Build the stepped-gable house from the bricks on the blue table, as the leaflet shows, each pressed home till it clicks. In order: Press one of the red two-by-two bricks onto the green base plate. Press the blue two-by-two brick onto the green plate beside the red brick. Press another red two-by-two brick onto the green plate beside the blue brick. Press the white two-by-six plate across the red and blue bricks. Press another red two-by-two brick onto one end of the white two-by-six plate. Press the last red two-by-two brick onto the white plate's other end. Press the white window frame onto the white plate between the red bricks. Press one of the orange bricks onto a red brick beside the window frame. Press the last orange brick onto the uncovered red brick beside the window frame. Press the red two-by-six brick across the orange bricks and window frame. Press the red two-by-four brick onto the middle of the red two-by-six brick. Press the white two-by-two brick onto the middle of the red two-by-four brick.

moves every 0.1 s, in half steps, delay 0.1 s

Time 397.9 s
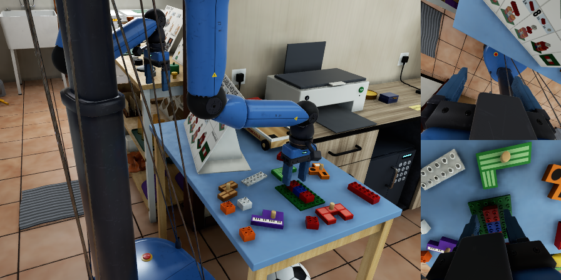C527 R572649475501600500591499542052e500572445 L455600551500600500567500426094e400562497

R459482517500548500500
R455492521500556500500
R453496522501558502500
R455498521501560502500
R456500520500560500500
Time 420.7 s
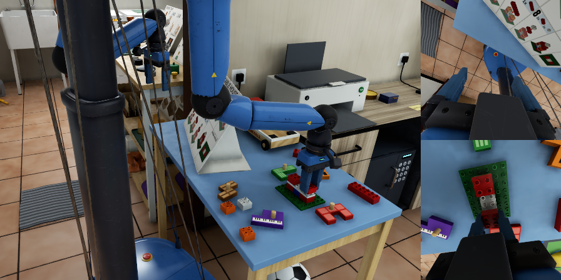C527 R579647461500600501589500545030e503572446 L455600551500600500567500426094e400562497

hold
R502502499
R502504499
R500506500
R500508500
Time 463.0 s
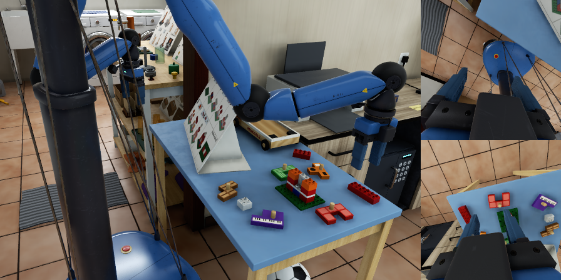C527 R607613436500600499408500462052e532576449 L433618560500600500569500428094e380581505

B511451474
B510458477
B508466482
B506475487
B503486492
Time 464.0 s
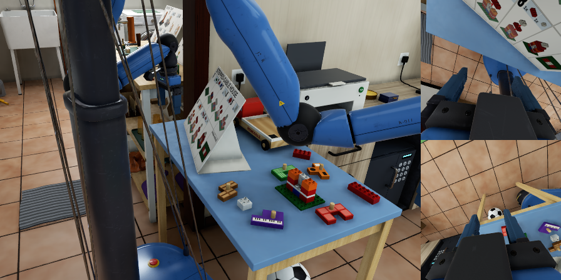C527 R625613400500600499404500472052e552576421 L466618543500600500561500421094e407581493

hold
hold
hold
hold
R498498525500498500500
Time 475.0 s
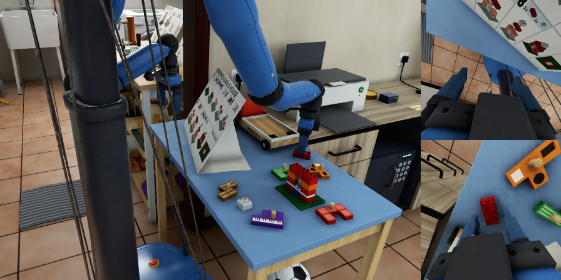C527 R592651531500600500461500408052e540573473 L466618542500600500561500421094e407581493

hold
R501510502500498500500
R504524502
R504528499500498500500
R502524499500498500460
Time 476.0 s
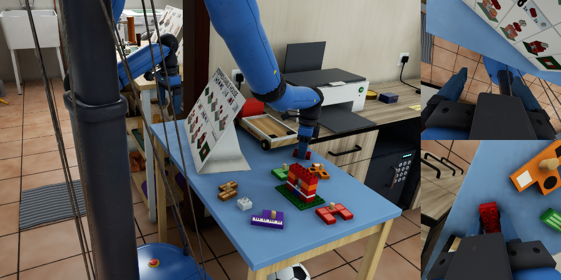C527 R593657531500600500462500407031e542571475 L466618542500600500561500421094e407581493

R500500500500500500490
R500500500500500500490
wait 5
R499476498500502500500
R499448496500506500500
R497426487500514500500
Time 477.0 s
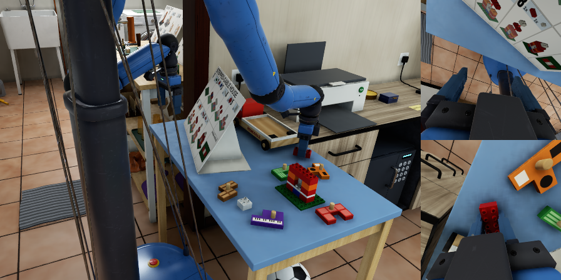C527 R593654530500600500461500408031e541572474 L466618542500600500561500421094e407581493

R493414474498520501500
R486416454498524501500
R482426434498528501500
R476444415498530501500
R473462399498532501500
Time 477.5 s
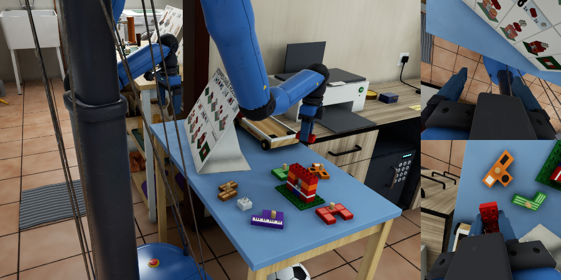C527 R590632518500600501442501418031e534580464 L466618542500600500561500421094e407581493

R471478390498534501500
R470490386498534501500
R471498390498532501500
R472502397497528500500
R474504409499524498500
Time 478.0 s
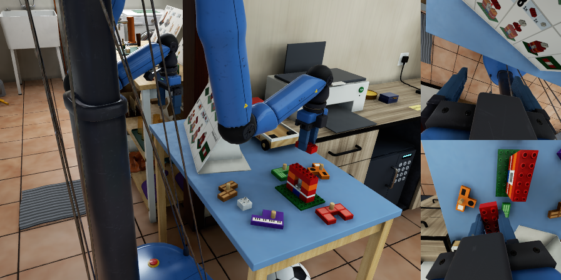C527 R581628488500600501420500440031e520589445 L466618542500600500561500421094e407581493

R479504421500520500500
R482506434498516501500
R485510447498514501500
R490516464
R494520478499504498500
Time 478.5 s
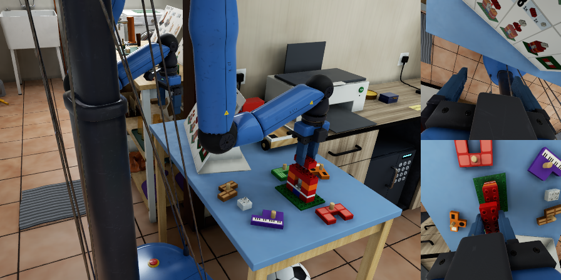C527 R576630470500600501411500454031e507591435 L466618542500600500561500421094e407581493

R498514491
hold
hold
R500504500500502500500
R501508502
R501508502
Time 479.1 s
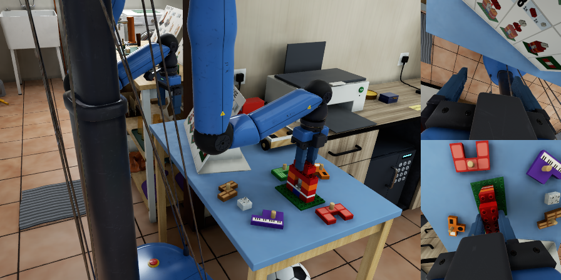C527 R576633468500600500411500455031e505591434 L466618542500600500561500421094e407581493

R500508500
R499510498
R499518498
R499524498
R499530498
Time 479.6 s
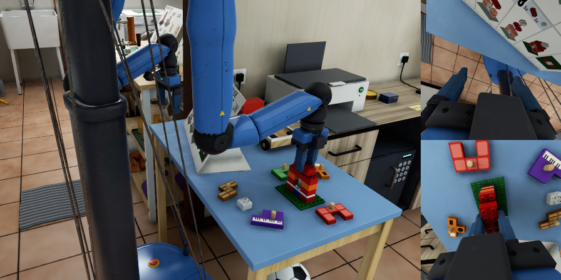C527 R576634468501600500410501455031e505591434 L466618542500600500561500421094e407581493

hold
R499528498
R499512498
R499504498
R499502498
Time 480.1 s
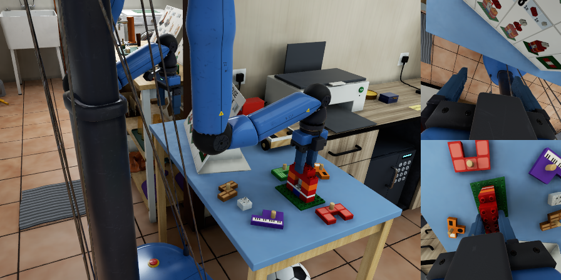C527 R576635468501600500410501456031e504591434 L466618542500600500561500421094e407581493

hold
hold
R499502498498500501521
hold
hold
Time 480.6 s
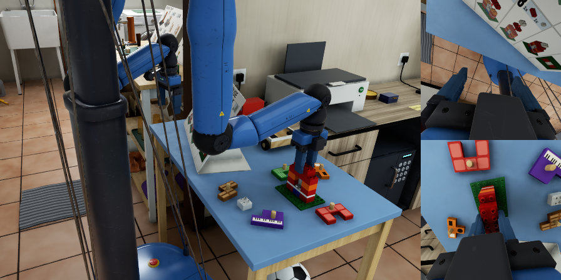C527 R576635468501600500410501456031e504591434 L466618542500600500561500421094e407581493

hold
hold
hold
R500494500
R500474500
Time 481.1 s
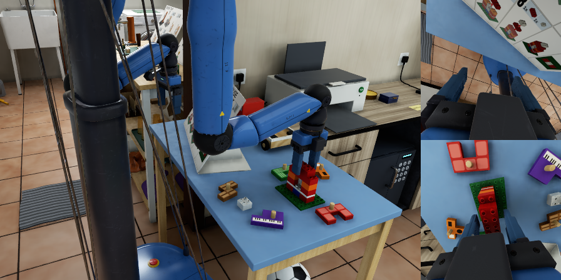C527 R576636468500600500410500456052e504591434 L466618542500600500561500421094e407581493

R497456503
R482458507502500499500
R462468512
R428482512500498500500
R400490510
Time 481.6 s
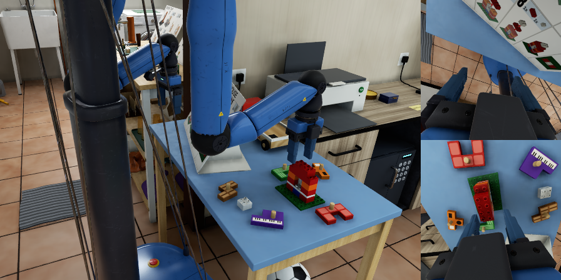C527 R569626470501600500410501455052e503591433 L466618542500600500561500421094e407581493

R388496494500498503500
R389500472500498503500
R400506452501498502500
R415512439501498502500
R436532442
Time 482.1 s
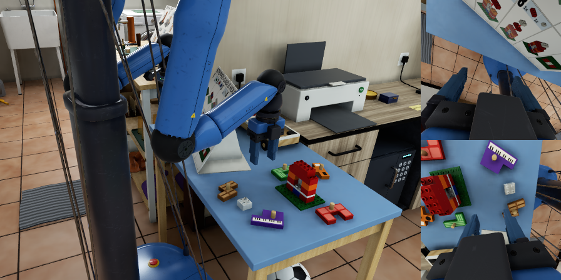C527 R540626463501600500411501454052e482586416 L466618542500600500561500421094e407581493

R457552450498498501500
R474564464
R486568478500498500500
R492562488
R498554494
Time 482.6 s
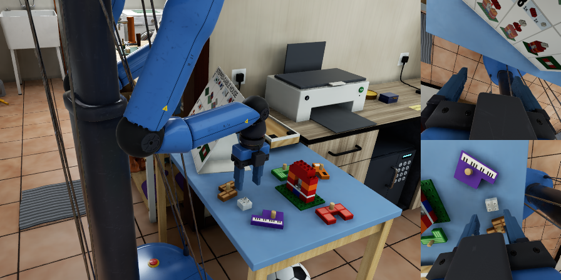C527 R531642453500600500412500452052e466578407 L466618542500600500561500421094e407581493

R500542497
R500530500
R500516500
hold
hold
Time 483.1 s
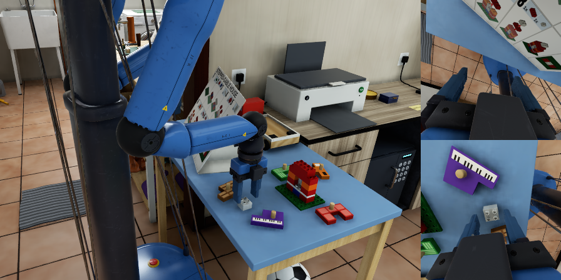C527 R531651452500600500412500452052e466578407 L466618542500600500561500421094e407581493

R498512501
R497526503
R497528503
R498524501500500500460
R500516500500500500460
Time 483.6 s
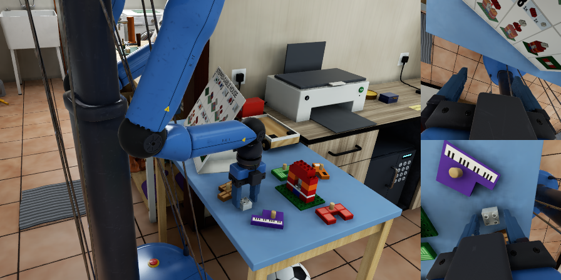C527 R530656453500600500412500452052e467578407 L466618542500600500561500421094e407581493

R500508500500500500460
hold
hold
R500498500500500500461
hold
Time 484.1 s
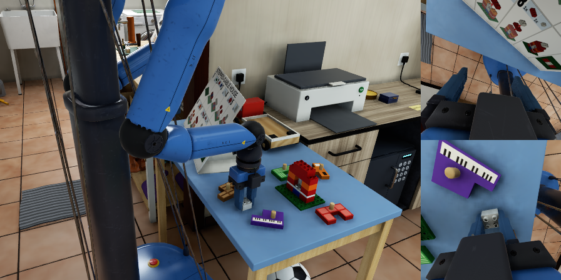C527 R530657453500600500412500452031e468579407 L466618542500600500561500421094e407581493

hold
hold
R500478500
R501452502
R505428506500502500500
R509414513
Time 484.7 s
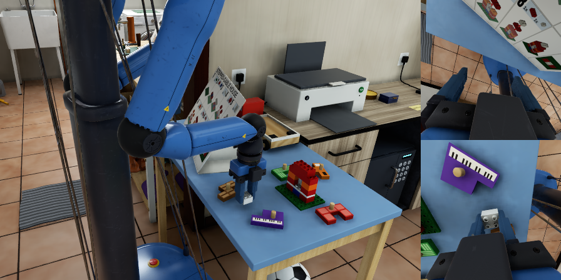C527 R531650453500600500412500452031e467578407 L466618542500600500561500421094e407581493

R517410525
R527414537
R542426548502502499500
R557442556503502497500
R571462555503502497500
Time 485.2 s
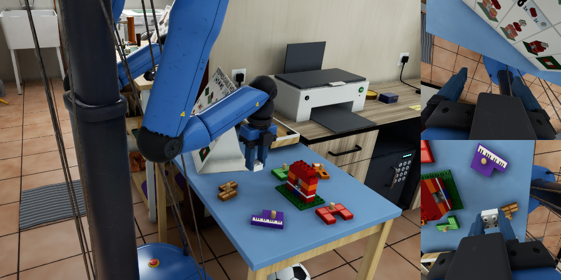C527 R539627462501600501411502454031e476583410 L466618542500600500561500421094e407581493

R580480547503502497500
R589492532
R591498516500500497500
R584502502
R573504492499502498500
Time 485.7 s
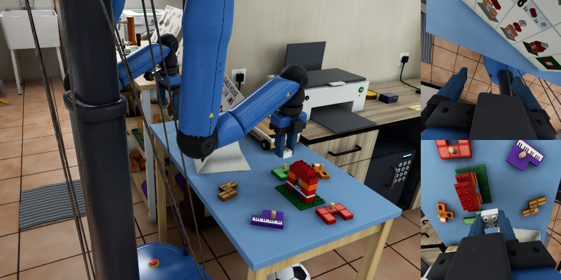C527 R562623471503600502411504454031e495590428 L466618542500600500561500421094e407581493

R559506488498502501500
R546510486497500503500
R531516489497500503500
R516518494497500503500
R506510498
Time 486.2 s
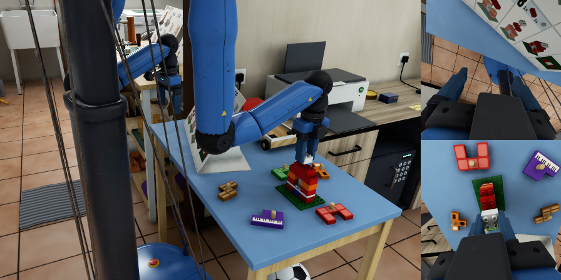C527 R575627468500600500411500455031e506591434 L466618542500600500561500421094e407581493

hold
R499500498
hold
hold
R500504500
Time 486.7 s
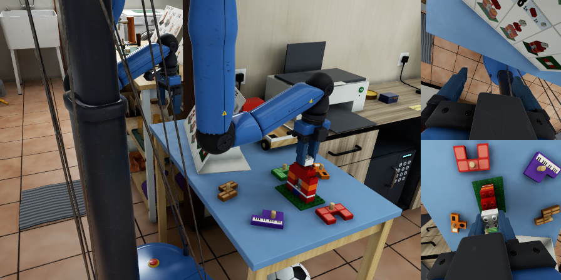C527 R576628468500600500411500455031e506591435 L466618542500600500561500421094e407581493

R498508501500502500500
R498508501
R500508500
R500510500
R500512500
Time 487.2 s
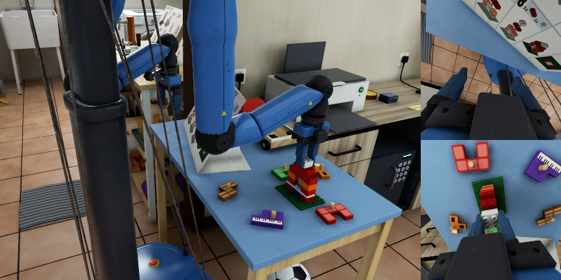C527 R576630468500600500410500456031e506591434 L466618542500600500561500421094e407581493

R500516500
R500516500
R500514500
R500512500
R500506500
R500502500
R500500500
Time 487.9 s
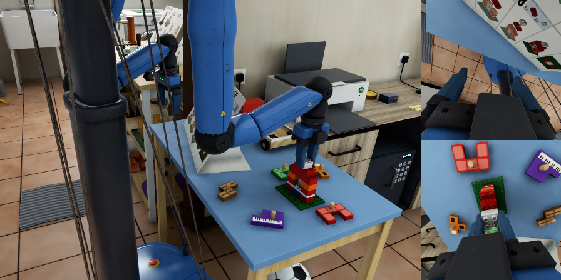C527 R576630468500600500410500456031e506591434 L466618542500600500561500421094e407581493

hold
hold
R500500500500500500521
hold
hold
hold
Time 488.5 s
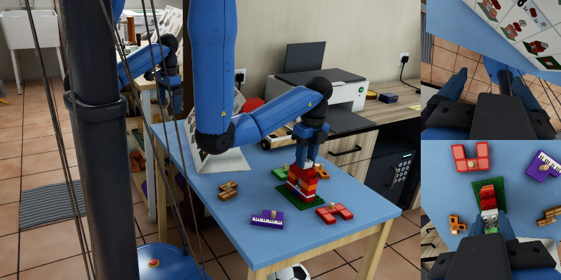C527 R576630468500600500410500456032e506591434 L466618542500600500561500421094e407581493

hold
hold
R500494500
R501472502503500495500
R505452503508500488500
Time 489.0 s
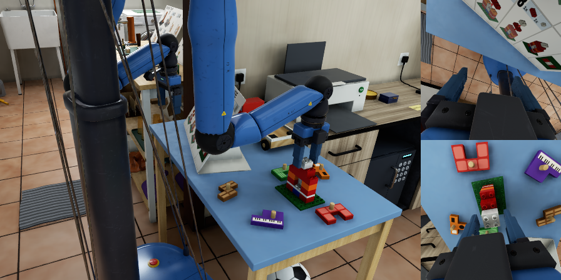C527 R576629468501600500410501456052e506591434 L466618542500600500561500421094e407581493

R519448510507500486500
R538456520507500486518
R560472530505500488500
R573488535505500490500
R566496533
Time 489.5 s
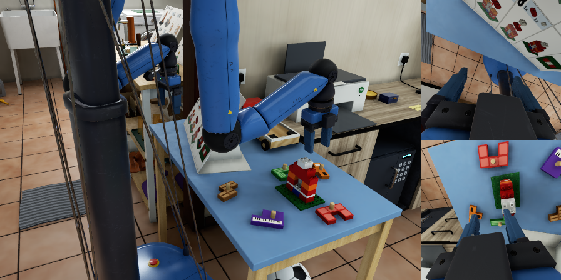C527 R586618473513599506411515456052e510590437 L466618542500600500561500421094e407581493

R555498526498500501500
R541498520
R530498516500500503500
R515498508
R504500502
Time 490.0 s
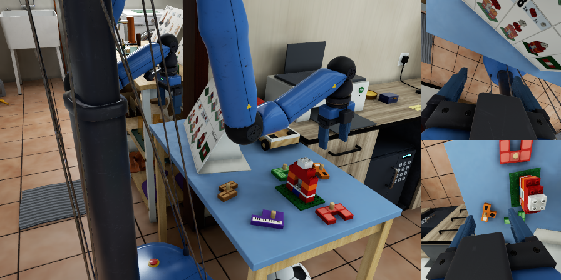C527 R599618480512599506411513456070e524588443 L466618542500600500561500421094e407581493

hold
hold
hold
hold
hold
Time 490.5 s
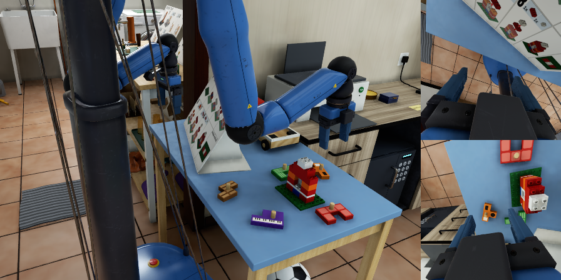C527 R599618480512599506411514456070e524588443 L466618542500600500561500421094e407581493

hold
hold
hold
hold
hold
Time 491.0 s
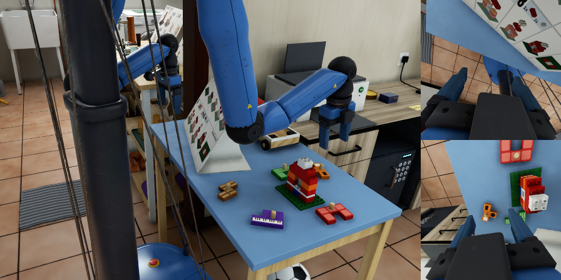C527 R599618480512599506411514456070e524588443 L466618542500600500561500421094e407581493

done
